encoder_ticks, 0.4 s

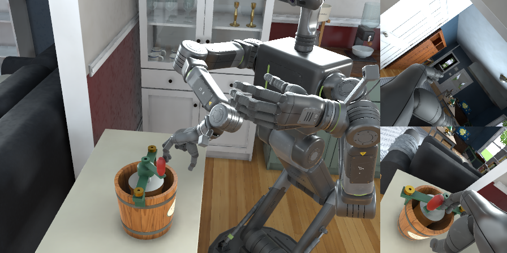R joints 101 -5 -105 77 73 -110 136, 487 15 306, 7 -12 -99, 52 -84 13, 62, tips 15 9 124, 24 86 125, 6 86 125, -10 41 66, -22 39 60. L joints 51 38 13 101 84 -63 72, 504 303 679, 25 -96 16, -96 -27 -11, 96, tips 15 12 123, 21 -106 124, 4 -106 125, -13 -107 122, -28 -104 102. Torso joints 339. Base. Camera 990 786 964, -49 -71 -50, -83 55 4
3193,1987,852,2929,2884,793,3598,62,15,9,124,24,86,125,6,86,125,-10,41,66,-22,39,60,2632,2479,2192,3197,3004,1326,2870,96,15,12,123,21,-106,124,4,-106,125,-13,-107,122,-28,-104,102,339,0,0,2048

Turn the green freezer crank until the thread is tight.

3119,1951,915,2664,2721,846,3377,61,15,9,124,24,85,125,6,85,125,-10,41,66,-22,39,60,2633,2480,2191,3198,3003,1326,2872,96,15,12,123,21,-106,124,4,-106,125,-13,-107,122,-28,-104,102,339,0,0,2048
